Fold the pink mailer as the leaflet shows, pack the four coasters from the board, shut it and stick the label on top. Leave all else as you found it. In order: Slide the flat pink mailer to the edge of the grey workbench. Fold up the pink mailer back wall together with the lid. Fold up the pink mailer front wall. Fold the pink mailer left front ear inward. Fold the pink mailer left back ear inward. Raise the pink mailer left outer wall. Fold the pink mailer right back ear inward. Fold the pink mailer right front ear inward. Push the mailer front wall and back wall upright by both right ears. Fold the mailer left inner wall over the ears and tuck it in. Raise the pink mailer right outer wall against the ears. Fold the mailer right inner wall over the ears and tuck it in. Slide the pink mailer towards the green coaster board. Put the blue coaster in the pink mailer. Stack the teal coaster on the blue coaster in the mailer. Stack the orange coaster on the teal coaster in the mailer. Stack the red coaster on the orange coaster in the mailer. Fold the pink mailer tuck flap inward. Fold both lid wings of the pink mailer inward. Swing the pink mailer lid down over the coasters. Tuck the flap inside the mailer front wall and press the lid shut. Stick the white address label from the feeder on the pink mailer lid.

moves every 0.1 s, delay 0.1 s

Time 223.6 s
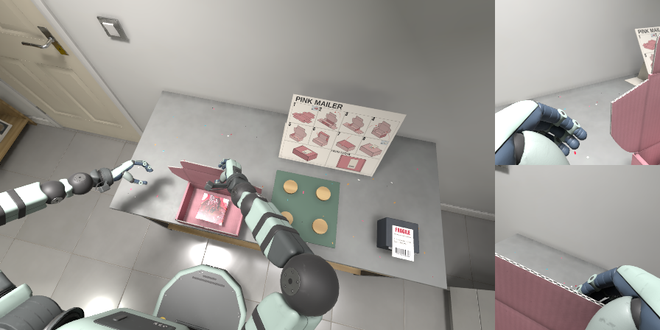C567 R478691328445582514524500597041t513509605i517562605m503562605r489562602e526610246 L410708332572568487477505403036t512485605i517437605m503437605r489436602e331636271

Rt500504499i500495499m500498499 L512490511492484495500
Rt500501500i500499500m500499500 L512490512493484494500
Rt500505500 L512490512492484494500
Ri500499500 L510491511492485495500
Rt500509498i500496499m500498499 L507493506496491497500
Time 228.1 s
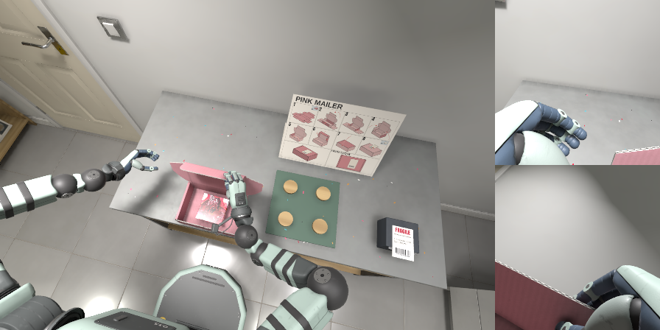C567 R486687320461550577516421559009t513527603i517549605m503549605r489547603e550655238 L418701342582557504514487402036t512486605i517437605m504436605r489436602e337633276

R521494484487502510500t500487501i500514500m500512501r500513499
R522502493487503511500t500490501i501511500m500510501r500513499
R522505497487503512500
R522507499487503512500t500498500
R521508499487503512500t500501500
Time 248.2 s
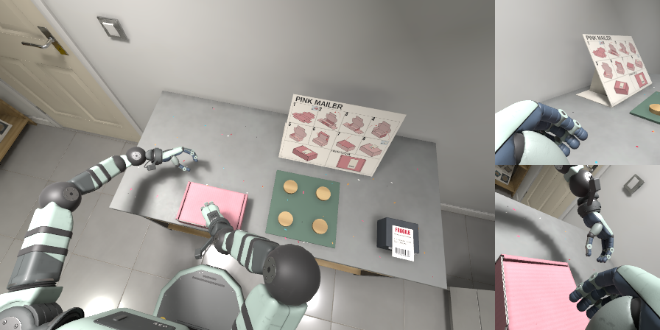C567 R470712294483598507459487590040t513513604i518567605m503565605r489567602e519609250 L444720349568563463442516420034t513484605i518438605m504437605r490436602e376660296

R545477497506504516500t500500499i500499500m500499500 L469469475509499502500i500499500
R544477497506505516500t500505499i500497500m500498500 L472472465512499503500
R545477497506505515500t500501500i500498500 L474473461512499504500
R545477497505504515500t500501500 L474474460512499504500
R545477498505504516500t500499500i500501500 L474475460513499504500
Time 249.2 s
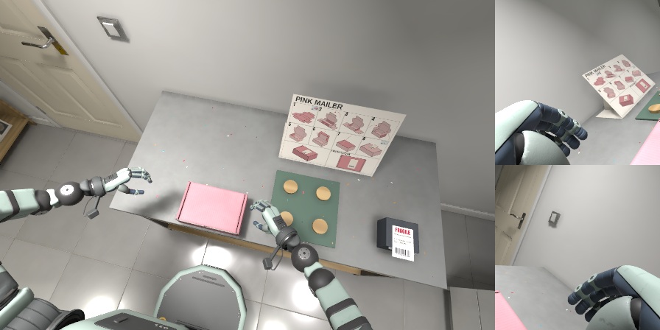C567 R507692292444578527484457589035t513516604i518563605m503563605r489563602e557624206 L414692316562579497443542430034t513484605i518437605m504437605r490437602e348612274

L500500500
hold
hold
L499499498501500500500
R499498497 L499498497
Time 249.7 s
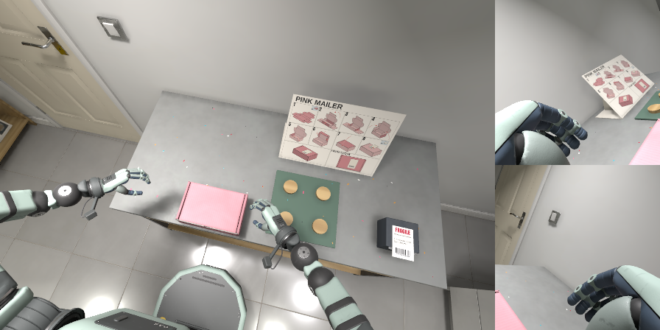C567 R507692292444578527484458589034t513516604i518562605m503563605r489563602e557623207 L415692316562579497443542430034t513484605i518437605m504437605r490437602e348611274

R499498497 L499498497500500500500
hold
hold
hold
R499499499 B500496498
B502487494
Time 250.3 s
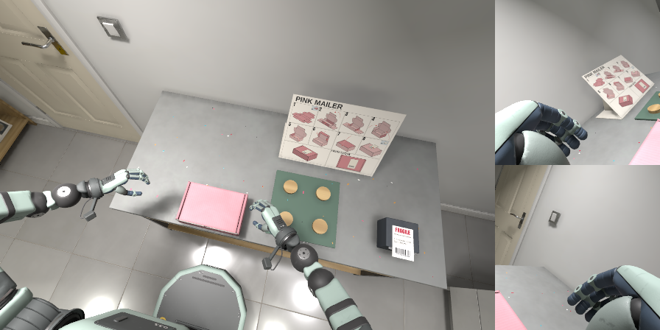C567 R507692292444578527484458589034t513516604i518562605m503563605r489563602e557623206 L415692316562579497442542430034t513484605i518437605m504437605r490437602e349611273

B503476490
B504465486
B505457482
B506450478
B507444476
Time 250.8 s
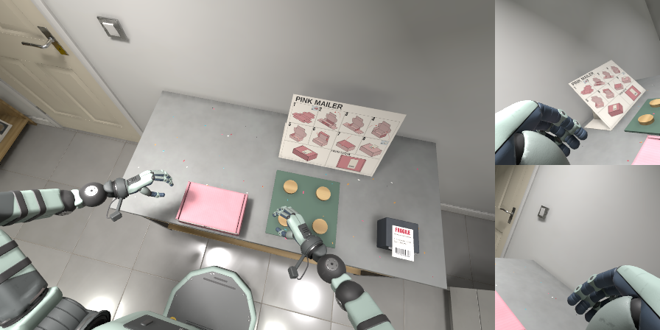C567 R529692286445578530488458590034t513516604i518562605m503563605r489563602e572623199 L438692314561579494439542433034t513484605i518437605m504437605r490437602e366611275

B507440475
B507438474
B507437473
B507438473
B506441474
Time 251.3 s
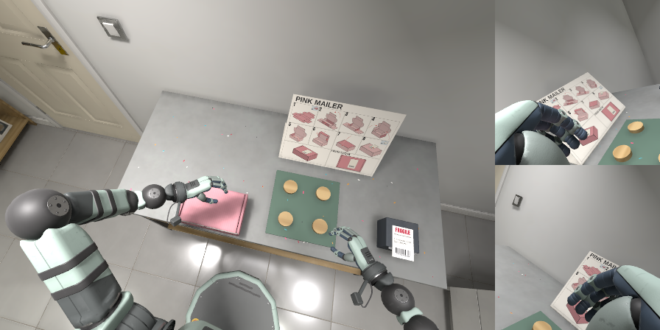C567 R570692270449578535497458590034t513516604i518562605m503563605r489563602e604623180 L483692308560579488433542439034t513484605i518437605m504437605r490437602e407611276

B506446476
B505452479
B505459483
B504468487
B503478491
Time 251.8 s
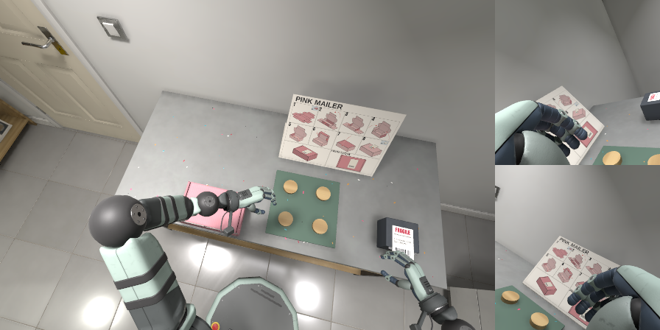C567 R603692254451578539505457590034t513516604i518562605m503563605r489563602e631623161 L519692298559579483428542445034t513484605i518437605m504437605r490437602e442611273

B501489495
hold
hold
hold
hold
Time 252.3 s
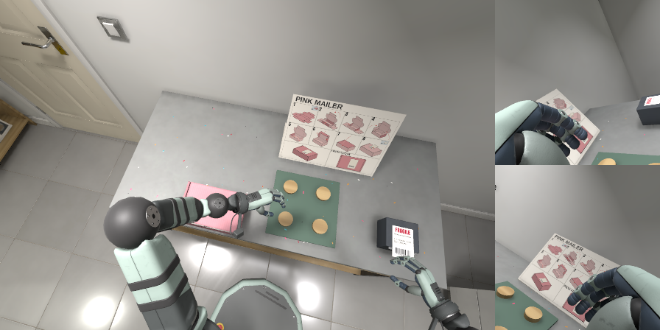C567 R607692252452578540506458590034t513516604i518562605m503563605r489563602e636623157 L523692297559579482427542446034t513484605i518437605m504437605r490437602e449611272

hold
hold
hold
hold
hold
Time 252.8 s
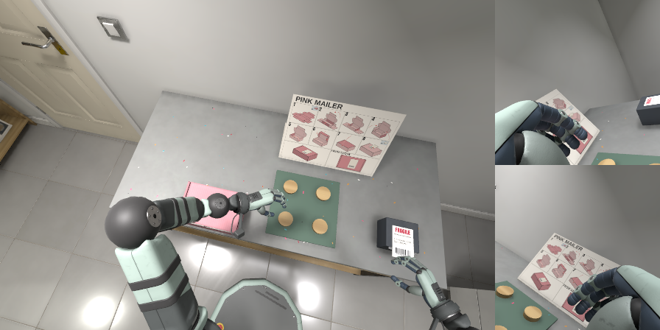C567 R608692252452578540506457590034t513516604i518562605m503563605r489563602e636623157 L524692297559579482427542446034t513484605i518437605m504437605r490437602e450611272

R510516498504505496500
R521533497507509492500
R526540495509511490500
R527539493509510490500
R529537490508510491500
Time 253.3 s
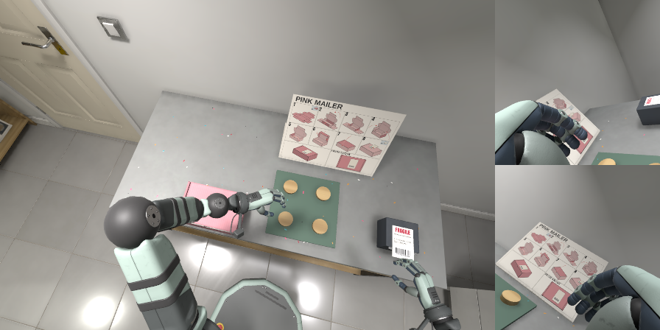C567 R617705251467578553511447584034t513516604i518562605m503563605r489563602e639633156 L524692297559579482427542446034t513484605i518437605m504437605r490437602e449611272

R532534489507509492500
R534531490507509492500
R534529492507508492500
R529527496507509491500
R522523501507510491500
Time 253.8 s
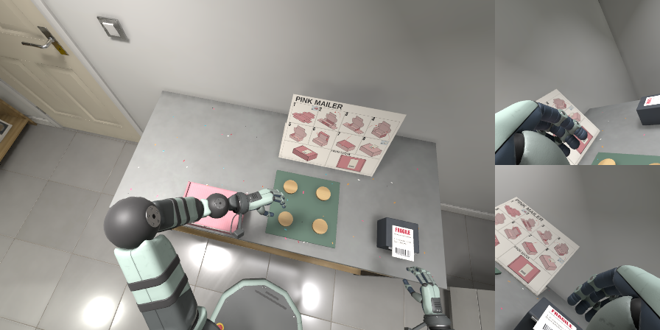C567 R636723247489573567515434574034t513516604i518562605m503563605r489563602e641651159 L524692297559579482427542446034t513484605i518437605m504437605r490437602e449611272

R511514501505507495500
hold
hold
hold
hold
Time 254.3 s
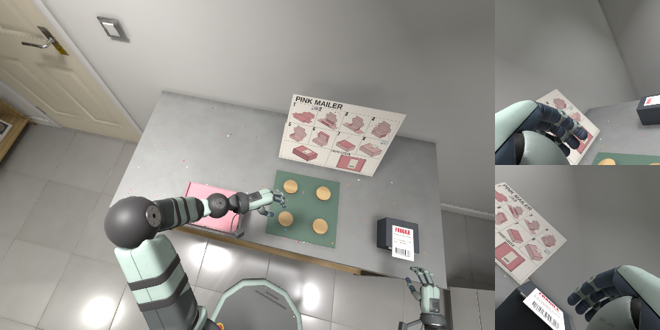C567 R641728248499570572516429569034t513516604i518562605m503563605r489563602e641659164 L524692297559579482427542446034t513484605i518437605m504437605r490437602e449611272

hold
R499500501
R499500501
hold
hold
R500508512
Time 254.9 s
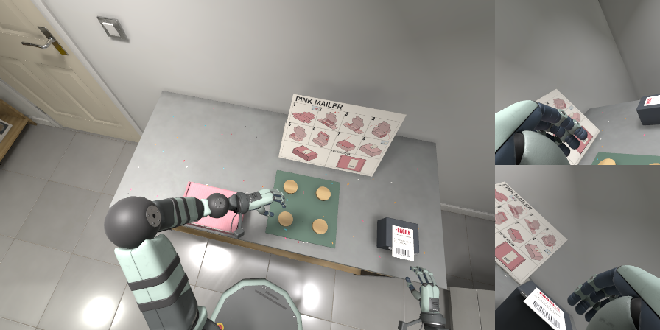C567 R641728248499570572516429569034t513516604i518562605m503563605r489563602e641659164 L524692297559579482427542446034t513484605i518437605m504437605r490437602e449611272

R501516524500501500500
R501515528
R500511526500501500500
R500507522
R501504518
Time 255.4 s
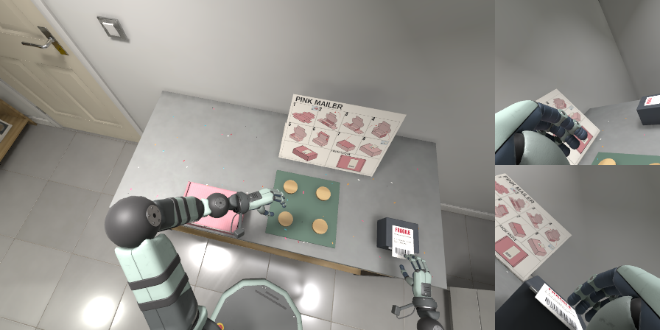C567 R641735261500570572517429569034t513516604i518562605m503563605r489563602e639667177 L524692297559579482427542446034t513484605i518437605m504437605r490437602e449611272

R501501510
R500499503
hold
hold
Rt500501500i500499500m500499500r500498500
Rt500504500i500496500m500496500r500494500
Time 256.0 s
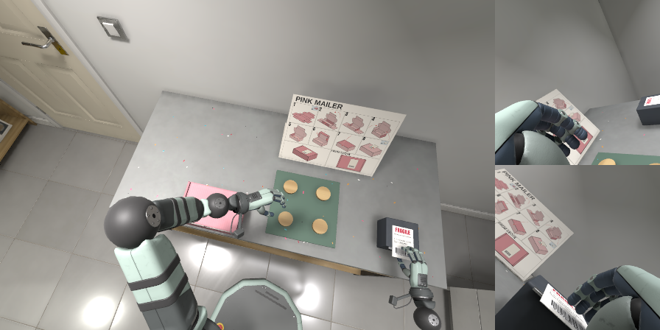C567 R642735265500570572518429569034t513516604i518562605m503563605r489563602e638667179 L524692297559579482427542446034t513484605i518437605m504437605r490437602e449611272

Ri500496500m500496500
Ri500496500m500496500r500494500
Rt500503500i500496500m500496500r500494500
Ri500496500m500496500r500494500
Rt500503500i500496500m500496500r500494500
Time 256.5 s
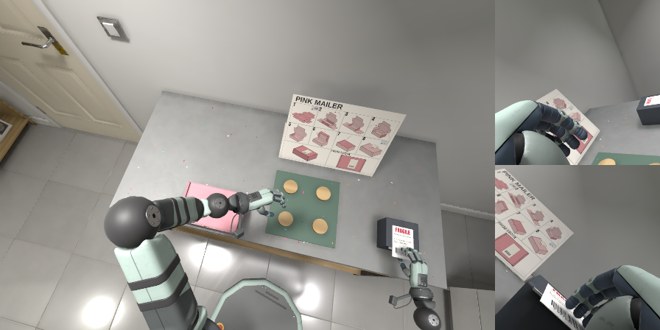C567 R642735265500570572517429569024t513520604i518556605m504557605r489554603e638667179 L524692297559579482427542446034t513484605i518437605m504437605r490437602e449611272

Rt500503500i500496500m500496500r500494500
Ri500496500m500496500r500499499
Rt500503500i500495500m500496500
Rt500503500i500495500m500496500
Rt500503500i500495500m500501500
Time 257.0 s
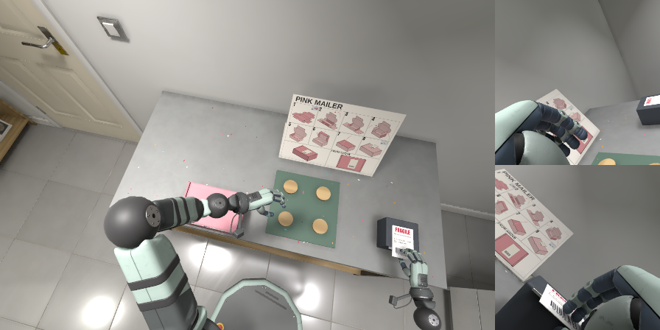C567 R642735265500570572517429568014t513524604i518550605m504552605r489551602e638667179 L524692297559579482427542446034t513484605i518437605m504437605r490437602e449611272

Rt499503501i500495500m500500499
Rt499503500i500497500
Rt500504500i500500499
Rt500506500m500501500
Rt500502499i500496499
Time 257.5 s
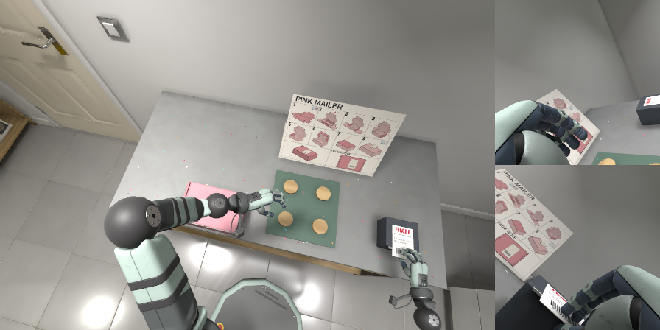C567 R642735265500570572517429569011t513527605i518548606m504552605r489551602e638667179 L524692297559579482427542446034t513484605i518437605m504437605r490437602e449611272

Rt501506498i499492498m500498499
Rt501506498r500499500
hold
Rm500499500
hold
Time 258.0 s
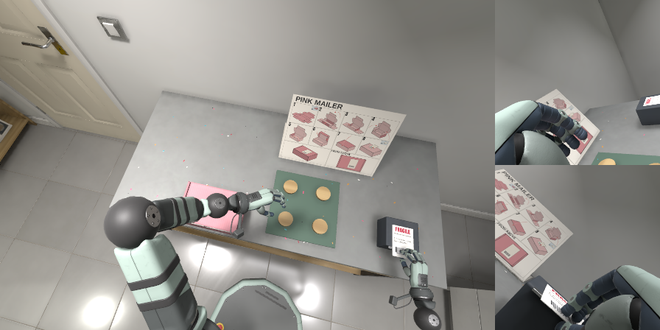C567 R642735265500569572517429568007t513530604i518547606m504551604r489551602e638667179 L524692297559579482427542446034t513484605i518437605m504437605r490437602e449611272

Rt500504499
R499499499t500505498i500493497
R499491500t500506498i500492497m500499500r500499500
R500480501t501507498i499491497m500499500
R500469501t501506498m500499500
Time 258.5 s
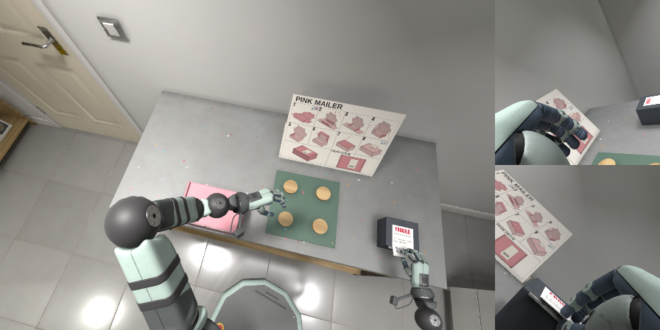C567 R642733265500570572517429569002t512533603i518543605m504551604r489550602e639666179 L524692297559579482427542446034t513484605i518437605m504437605r490437602e449611272

R499462499t501504499i499495499r500499500
R498456493t501500500i500498499e507470474
R495454489m500501500
R486458492500500500500
R476463500500501500500t500501500i500498500m500500501
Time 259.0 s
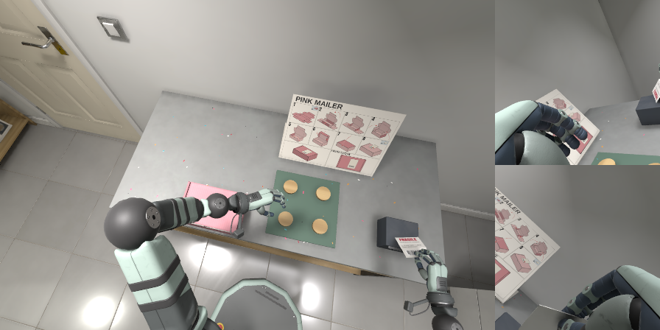C567 R639709263500570572518429569001t513533603i517542604m504551604r489549602e642648164 L524692297559579482427542446034t513484605i518437605m504437605r490437602e449611271

R465470509500502500500m500499500
R457475514500502500500t500502500
R453478514500502499500
R451481512500502499500t500503499i500498499
R450482510500502500500i500497499m500499500e496501532
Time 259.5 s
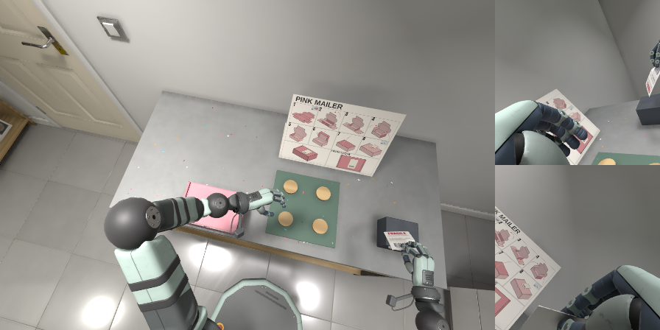C567 R619697269503570571520429568000t512533604i517542605m504550604r489549602e641643168 L524692297559579482427542446034t513484605i518437605m504437605r490437602e449611271

R454483509501502500500
R471490505t500503499
hold
hold
hold
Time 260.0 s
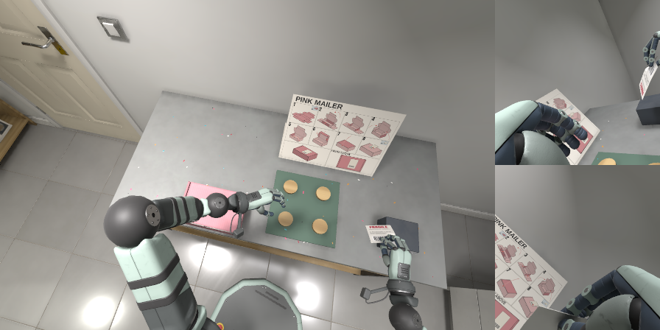C567 R604692272505570572521429567000t512533603i518541605m504549604r489549602e639644181 L524692297559579482427542446034t513484605i518437605m504437605r490437602e449611272

hold
hold
B498502500
B493508500
B486516500
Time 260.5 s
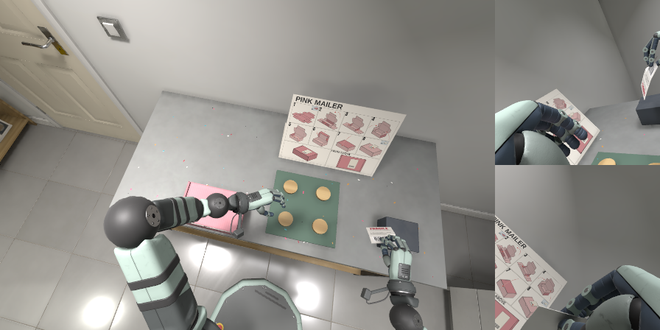C567 R603692272505570572522429567000t512533603i518541605m504549604r489549602e638644180 L523692297559579482427542446034t513484605i518437605m504437605r490437602e448611272

R495498498500501500500 B478524500
B471531500
B465538500
B461543500
B458546500
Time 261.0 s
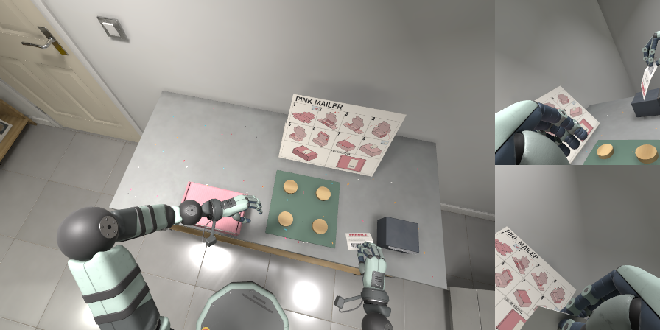C567 R579692266505570572522429567000t512533603i518541605m504549604r489549602e614644175 L499692291559579482427542446034t513484605i518437605m504437605r490437602e424611265

B456548500
Rt501503499 B456548499
B457548499
B459545500
B462542500
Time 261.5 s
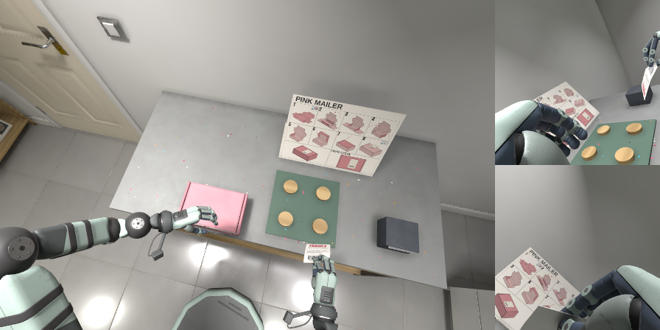C567 R548692258506570572522429567000t512533603i518541605m504549604r489549602e587644168 L468692283559579482427542446034t513484605i518437605m504437605r490437602e397611259

B466536500
B472530500
B479523500
B487515500
B494507500
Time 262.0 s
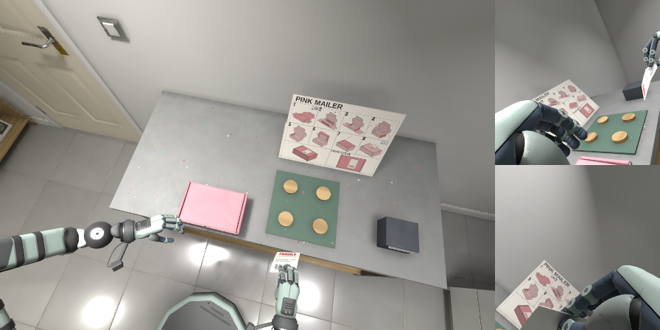C567 R525691252506570572522429567000t512533603i518541605m504549604r489549602e562644161 L445692277559579482427542446034t513484605i518437605m504437605r490437602e373611253

hold
hold
hold
hold
hold
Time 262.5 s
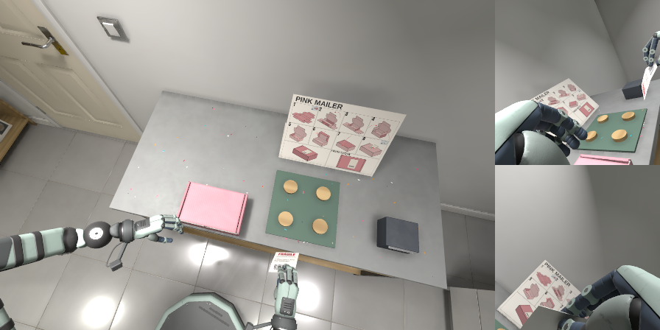C567 R525692252505570572522429567000t512533603i518541605m504549604r489549602e560644161 L445692277559579482427542446034t513484605i518437605m504437605r490437602e370611252

hold
R500500499
hold
hold
R484501513501500501500 L500503510498495505500t500499500i500501500r500502500
